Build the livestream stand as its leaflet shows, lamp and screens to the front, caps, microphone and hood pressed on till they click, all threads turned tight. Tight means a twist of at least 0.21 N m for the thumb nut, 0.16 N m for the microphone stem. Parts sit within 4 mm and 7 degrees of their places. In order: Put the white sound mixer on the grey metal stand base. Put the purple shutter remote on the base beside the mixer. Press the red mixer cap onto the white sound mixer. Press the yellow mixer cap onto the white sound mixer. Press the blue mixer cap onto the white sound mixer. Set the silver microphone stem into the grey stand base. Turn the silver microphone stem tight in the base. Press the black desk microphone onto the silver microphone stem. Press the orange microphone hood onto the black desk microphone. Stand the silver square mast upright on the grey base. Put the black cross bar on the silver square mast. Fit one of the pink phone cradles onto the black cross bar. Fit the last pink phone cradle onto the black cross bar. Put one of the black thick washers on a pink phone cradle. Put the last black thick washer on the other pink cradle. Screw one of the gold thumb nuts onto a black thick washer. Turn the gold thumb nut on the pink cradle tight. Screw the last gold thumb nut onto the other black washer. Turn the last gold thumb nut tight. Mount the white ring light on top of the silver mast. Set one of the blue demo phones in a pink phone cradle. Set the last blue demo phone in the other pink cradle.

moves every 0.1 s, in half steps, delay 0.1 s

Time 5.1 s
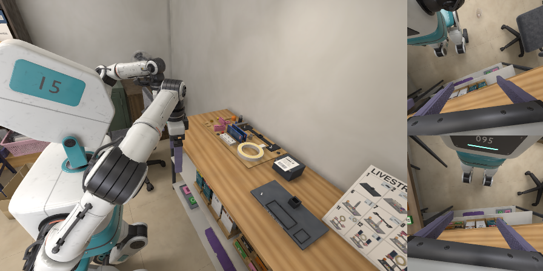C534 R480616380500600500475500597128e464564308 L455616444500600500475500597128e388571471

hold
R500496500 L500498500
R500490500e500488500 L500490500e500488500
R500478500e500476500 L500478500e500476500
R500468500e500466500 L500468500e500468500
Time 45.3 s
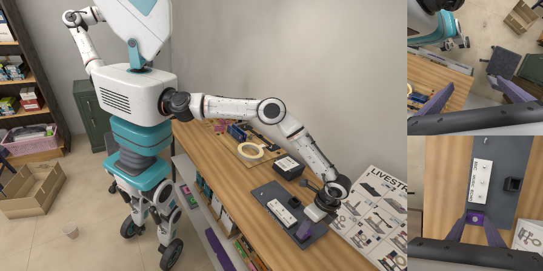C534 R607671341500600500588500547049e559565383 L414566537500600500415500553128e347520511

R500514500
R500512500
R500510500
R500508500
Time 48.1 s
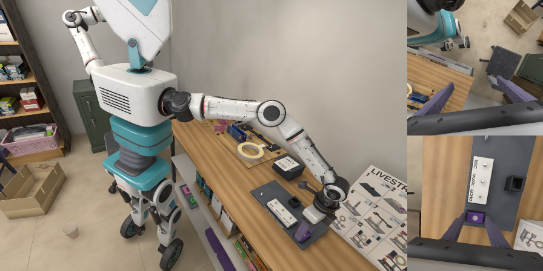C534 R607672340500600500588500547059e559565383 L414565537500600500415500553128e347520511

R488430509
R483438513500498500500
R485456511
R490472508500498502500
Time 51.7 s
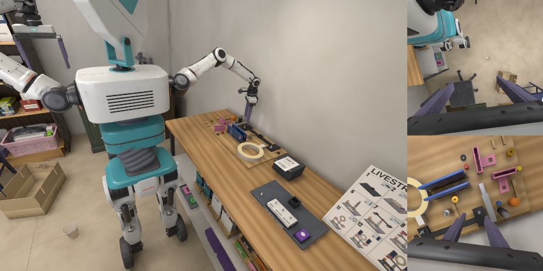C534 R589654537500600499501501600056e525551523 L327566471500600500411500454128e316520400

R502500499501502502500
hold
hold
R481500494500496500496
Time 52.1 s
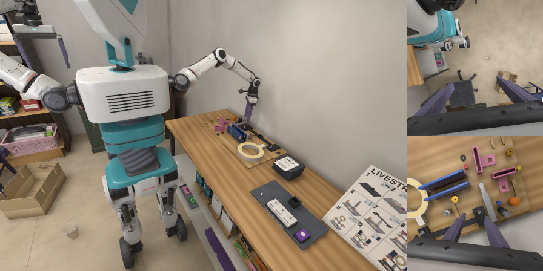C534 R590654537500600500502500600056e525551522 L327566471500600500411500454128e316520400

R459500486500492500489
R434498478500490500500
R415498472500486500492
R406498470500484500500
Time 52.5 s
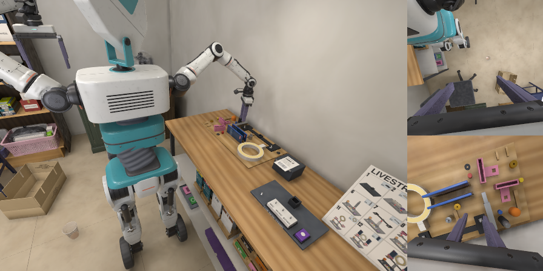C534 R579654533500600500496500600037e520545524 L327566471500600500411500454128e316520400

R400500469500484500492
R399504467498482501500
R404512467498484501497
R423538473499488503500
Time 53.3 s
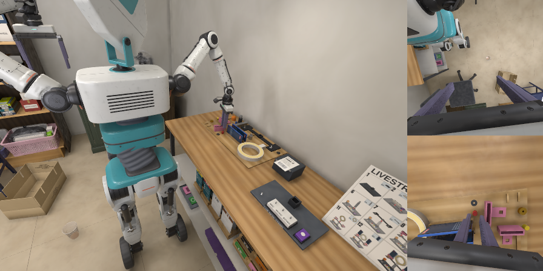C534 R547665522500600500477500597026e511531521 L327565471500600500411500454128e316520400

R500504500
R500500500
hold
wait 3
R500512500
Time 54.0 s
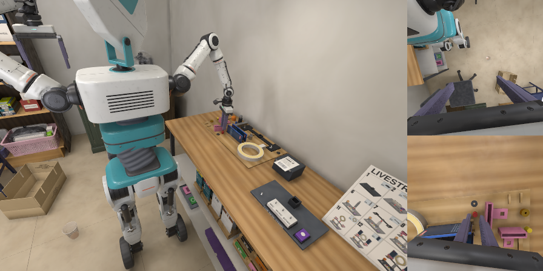C534 R547667522500600500477500597026e512533521 L327566471500600500411500454128e316520400

R500526500502500499500
R500536500
R501538502
R502532499
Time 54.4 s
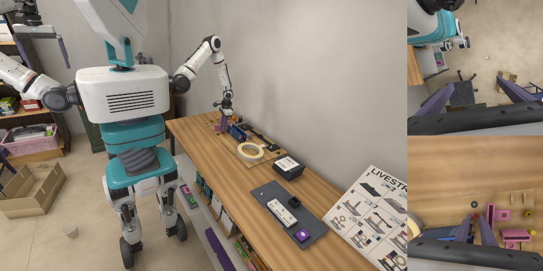C534 R547672522500600500477500597026e516536521 L327566471500600500411500454128e316520400

R500524500
R500512500
hold
hold
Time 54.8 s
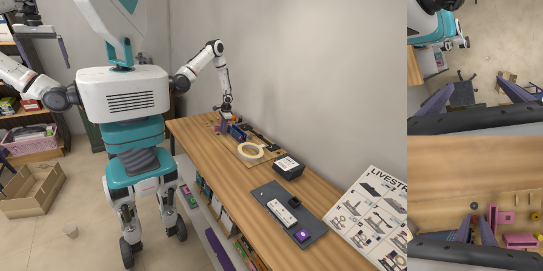C534 R547677522500600500477500597026e519540521 L327566471500600500411500454128e316520400

R500500500501500502483
hold
R500500500500500500500
hold
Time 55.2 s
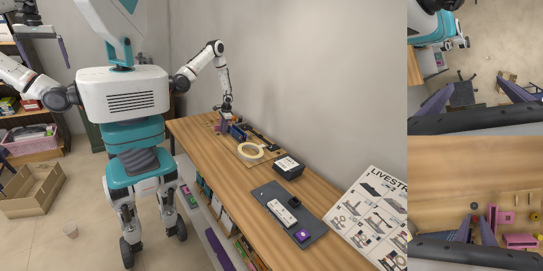C534 R547677522500600501477499597026e520540521 L327566471500600500411500454128e316520400

hold
hold
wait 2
R500482500
R500460500
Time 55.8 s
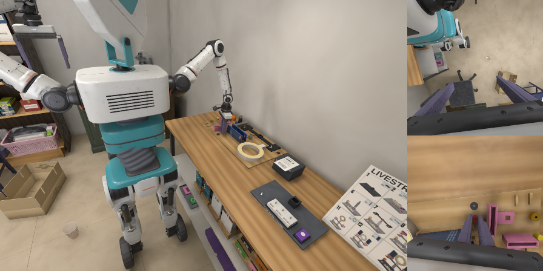C534 R547677522500600500477500597017e520540521 L327566471500600500411500454128e316520400

R503436501
R506418499
R510414497
R512420496e454458490
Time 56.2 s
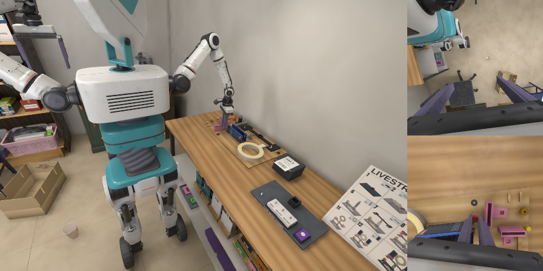C534 R548664522500600501477499597017e511531520 L327566471500600500411500454128e316520400

R510438497
R505460497
R504482500
hold
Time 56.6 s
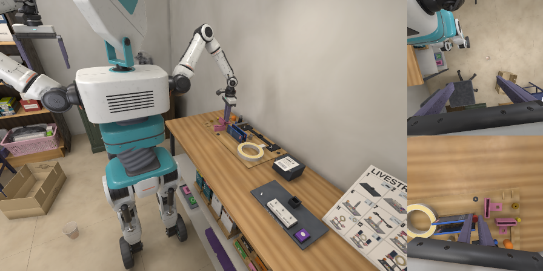C534 R550650522500600501477499597017e503524519 L327566471500600500411500454128e316520400

R500502500
hold
hold
R500500500
B500500497
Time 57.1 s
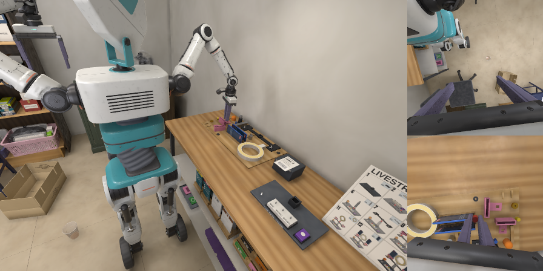C534 R550649522500600500477500597017e503524519 L327566471500600500411500454128e316520400

B500500490
B500500480
R502500499 L501500502 B500500469
B500500459
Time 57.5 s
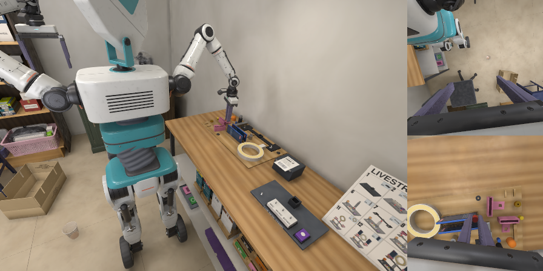C534 R553649518500600500480500598017e505524516 L328566474500600500410500457128e315520404

B500500451
R502500499 B500500443
B500500436
L501500502 B500500431
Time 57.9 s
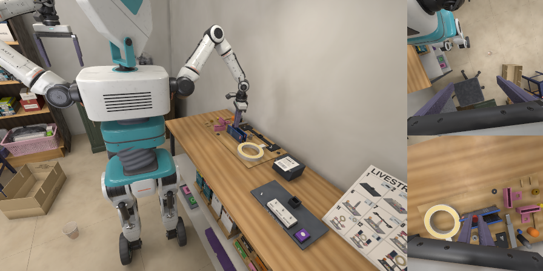C534 R565649498500600501495499600017e518524504 L336566489500600500404500471128e313520421

R499502498 B500500427
B500500424
B500500423
B500500424
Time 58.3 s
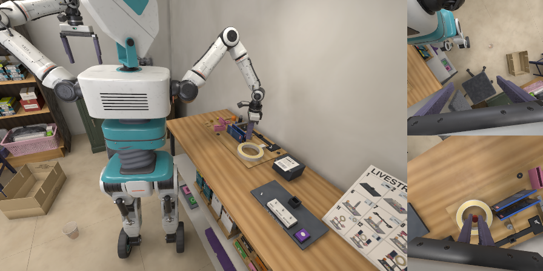C534 R577649465500600501517499598017e533524481 L352566508500600500400500493128e314520447

B500500426
B500500429
B500500434
B500500440
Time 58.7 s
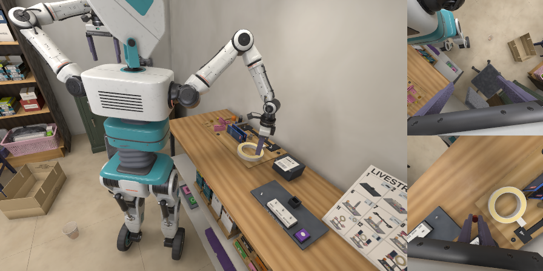C534 R582650430500600501540499592017e542524456 L373566524500600500401500516128e322520473

B500500447
B500500456
L498500499 B500500465
R501498502 B500500475
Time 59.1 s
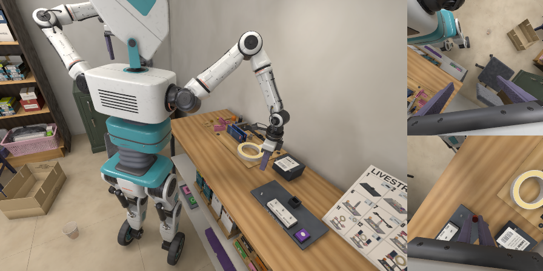C534 R580650404500600501554499584017e545524436 L390566531500600500405500533128e331520490

B500500486
R501500502 L498500500
R500500502
hold
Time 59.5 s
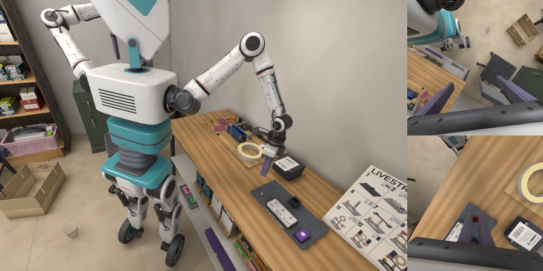C534 R579649397500600501559499581017e545524431 L395566533500600500407500537128e334520495

hold
hold
R508500485
R518500467500498500500
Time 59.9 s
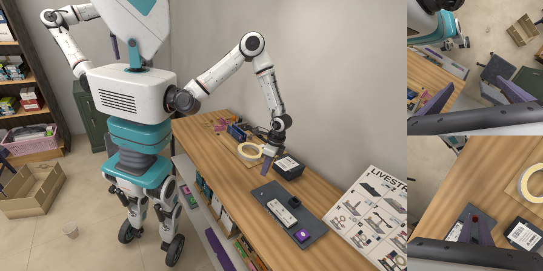C534 R579649397500600500558500581017e545524431 L394566533500600500407500537128e333520495

R527500447500496500500
R536502433500494500500
R540510425500494500500
R538522425498494500500
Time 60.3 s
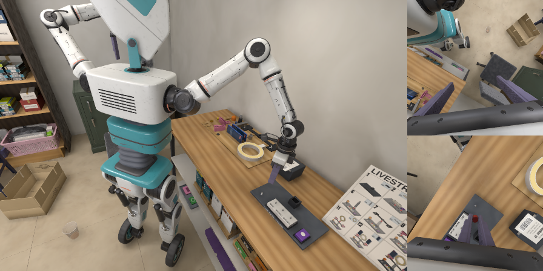C534 R586650384500600501556500583017e550528424 L394566533500600500407500537128e333520495

R530544443
R518558465
R508552483
R503536497
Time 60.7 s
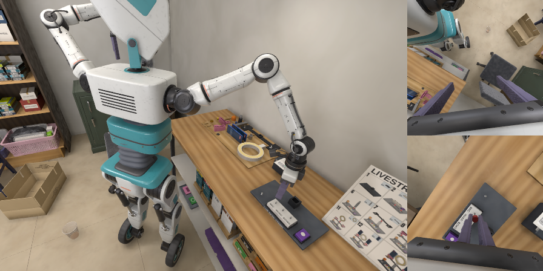C534 R591660373499600500554500584017e557538414 L395566533500600500407500537128e333520495

R500516500500498500500
R500504500
R501500502500500500500
R500500502
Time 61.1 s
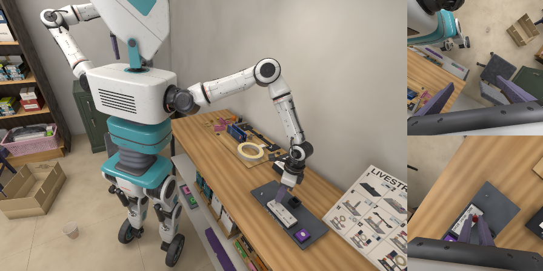C534 R591663373500600500553500585017e558541412 L394566533500600500407500537128e333520495

hold
hold
hold
R500506500
R500514500
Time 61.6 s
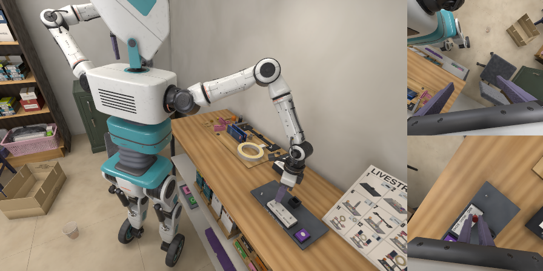C534 R591663373500600500553500585017e558541412 L394566533500600500407500537128e333520495

R500518500
R500516500
R500514500
R500514500
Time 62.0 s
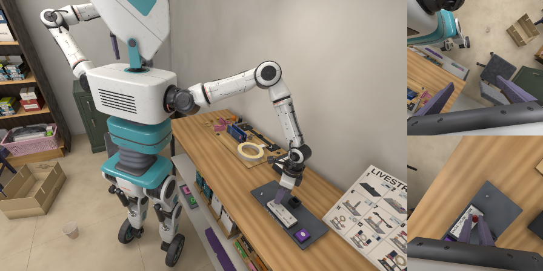C534 R591667373500600500553500585017e559543411 L394566533500600500407500537128e333520495

R500512500
R500510500
R500510500
R499510498
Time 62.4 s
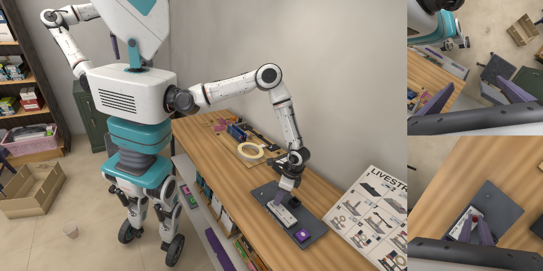C534 R591670373500600500553500585017e560545410 L394566533500600500407500537128e333520495

R500510498
R500514500
R500518500
R500522500
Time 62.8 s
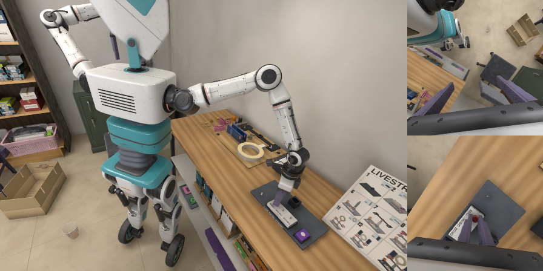C534 R591670373500600500553500585017e560546410 L394566533500600500407500537128e333520495

R500526500
R500530500
hold
R500530500
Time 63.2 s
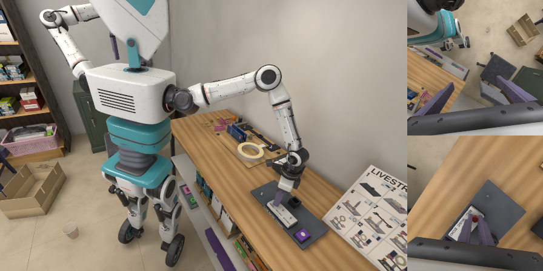C534 R591671373500600500553500585017e560546410 L394566533500600500407500537128e333520495

hold
hold
R500522500
R500516500
R500508500
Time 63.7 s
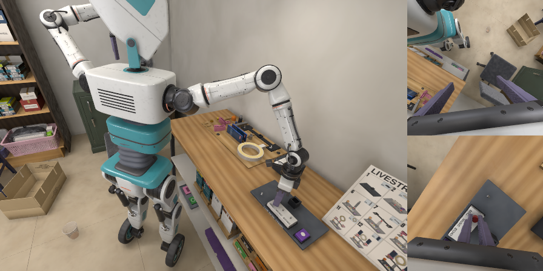C534 R591671373500600500553500585017e560546410 L394566533500600500407500537128e333520495

R500504500
R500502500
hold
hold
R500502500500500500510
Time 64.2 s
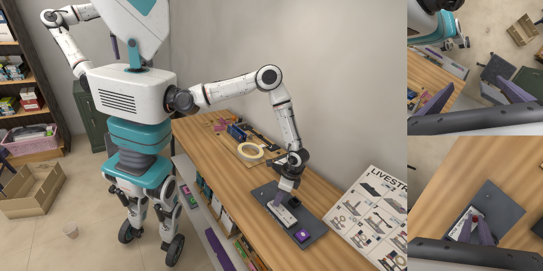C534 R591671373500600500553500585017e560546410 L394565533500600500407500537128e333520495

hold
hold
hold
hold
hold
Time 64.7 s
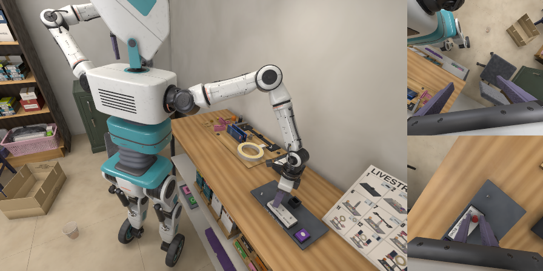C534 R591671373500600500553500585027e560546410 L394565533500600500407500537128e333520495

R498490500
R500474500
R503456505500494500500
R509444512500484500500
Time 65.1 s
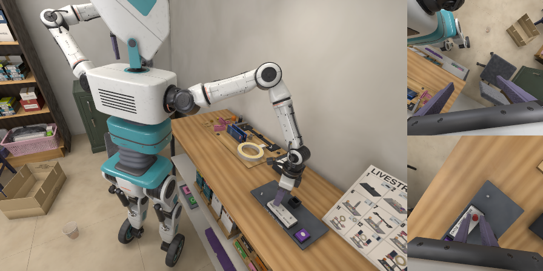C534 R591667373500600500553500585027e560544411 L395565533500600500407500537128e333520495

R514448520502474500500
R515464524500468500500
R519480525500466500500
R519488525500466502500e498496516
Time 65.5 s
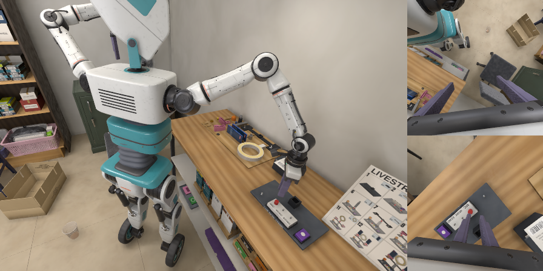C534 R594657378500600500534500594027e556537415 L394566533500600500407500537128e333520495

R519490525500466500503e500500518
R518492527500466500500
R517492524500466500500
R517492524502468500500e500500516
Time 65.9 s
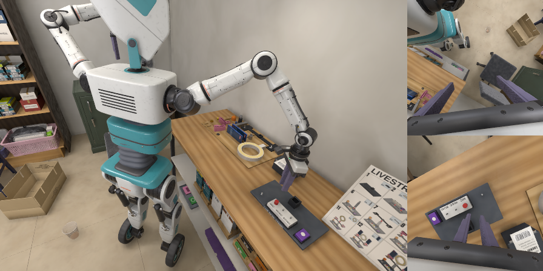C534 R598655383500600500508500600029e556536418 L394566533500600500407500537128e333520495

R514494520502476500500e502504519
R509496512500484500500
R504498507500490500500
R501498502
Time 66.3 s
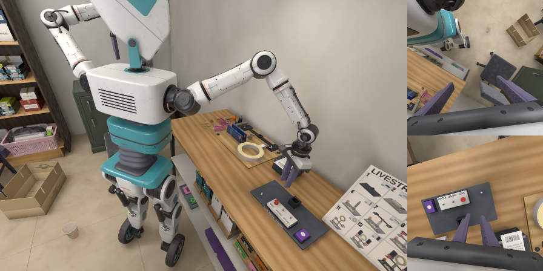C534 R601654387500600500491500600030e556537421 L394566533500600500407500537128e333520495

hold
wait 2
B500500502
B500500509
B500500518
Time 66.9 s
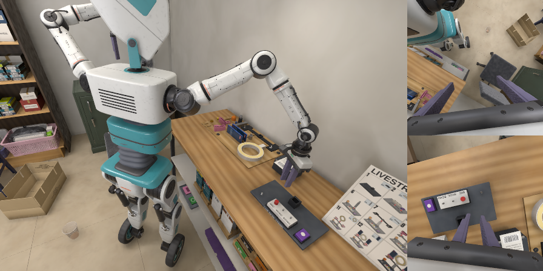C534 R601653388500600500490500599030e556537422 L394566533500600500407500537128e333520495

B500500528
R499500502 L498500499 B500500537
R501500504 B500500545
B500500552
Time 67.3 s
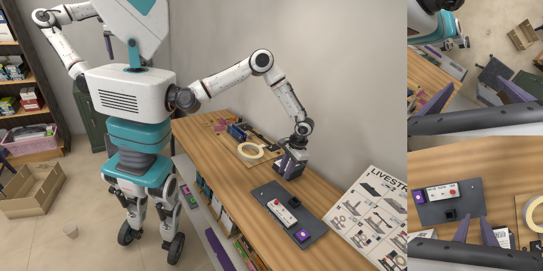C534 R604654402500600500482500598030e556537432 L386565530500600500404500529128e328520487

B500500559
L498500499 B500500565
B500500569
R499500502 B500500573
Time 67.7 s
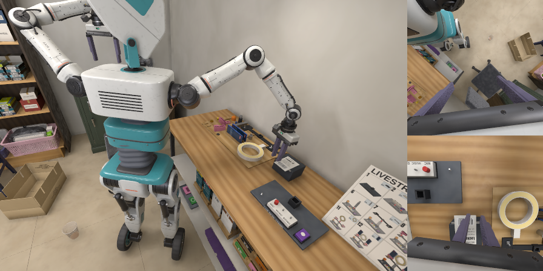C534 R606654435499600500465500593030e553537455 L368565520500600500401500512128e319520468

B500500577
B500500578
B500500578
B500500578
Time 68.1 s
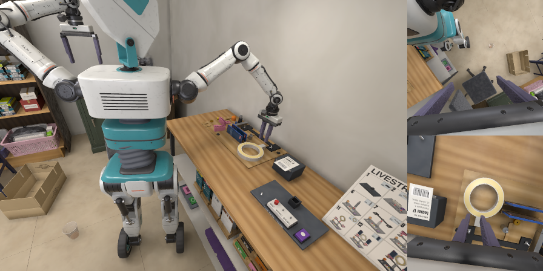C534 R599654476500600500444500583030e543537484 L348565504500600500401500488128e313520441

B500500576
B500500573
B500500569
B500500564
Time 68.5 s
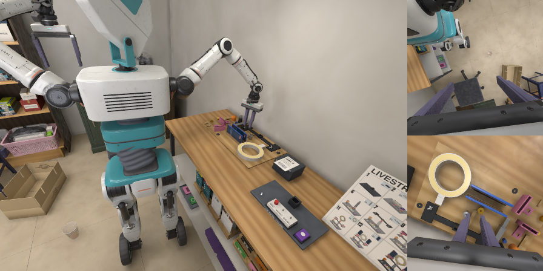C534 R583654515500600500426500567030e527537510 L332565482500600500406500465128e313520413

B500500558
R502500499 B500500551
B500500543
B500500534
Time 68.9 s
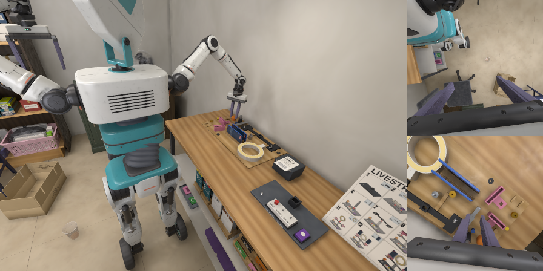C534 R564653542500600499415500552030e510537526 L324565464500600500414500448128e318520392

R502500499 L501500502 B500500526
B500500517
R501500497 L501500502 B500500507
hold
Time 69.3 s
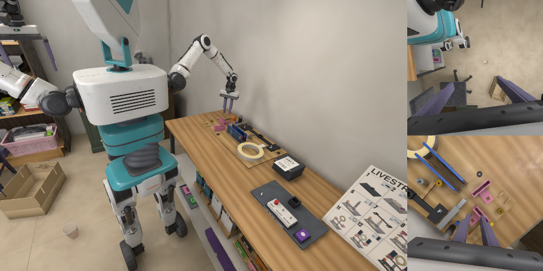C534 R554653553500600500410500545030e502537533 L321566455500600500419500441128e321520383

hold
hold
hold
R496500506500494500500
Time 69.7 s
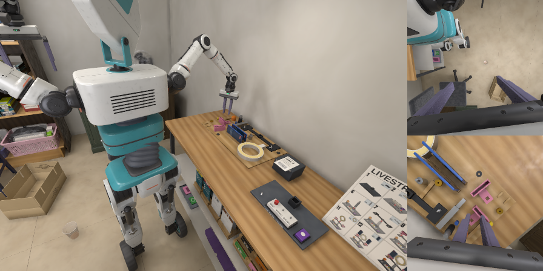C534 R554653553500600500410500544030e502537533 L321565455500600500419500441128e321520383

R492500513500486500500
R487500523500478500500e488504508
R483500531500470500500e482508515
R480500534500466500500e485506511
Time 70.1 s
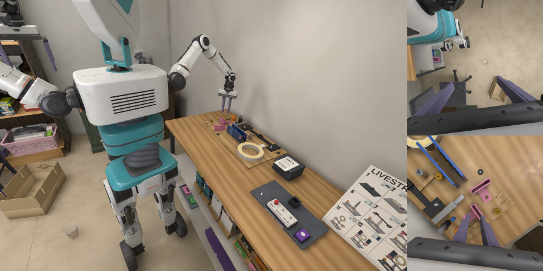C534 R552653557500600500405500532030e501537534 L321566455500600500419500441128e321520383

R480500534500466500500
R480500534502466499500
R480502534502464499503
R481510536500464500500e491514511
